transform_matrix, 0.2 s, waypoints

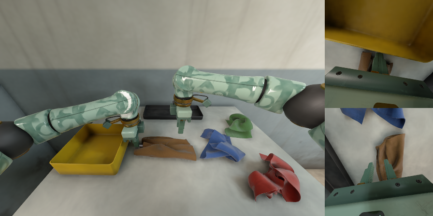R 578 -76 928, 0 0 -100, -100 -1 0, 30. L 550 114 859, -1 -5 -100, 100 1 -1, 0. Base. Head 0 32. Camera 226 0 1244, 85 0 -52, 0 -100 0
right matrix: 0.012 -1.000 0.005 0.578 -1.000 -0.012 -0.004 -0.076 0.004 -0.004 -1.000 0.928; gripper: 0.030
left matrix: -0.007 1.000 -0.006 0.550 0.999 0.006 -0.049 0.114 -0.049 -0.006 -0.999 0.859; gripper: 0.000
base: 0.000 0.000 0.000
head: 0.000 0.551

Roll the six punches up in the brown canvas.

right matrix: 0.012 -1.000 0.004 0.577 -1.000 -0.012 -0.004 -0.075 0.004 -0.004 -1.000 0.928
left matrix: -0.007 1.000 -0.007 0.550 0.994 0.006 -0.112 0.108 -0.112 -0.008 -0.994 0.859
head: -0.002 0.551
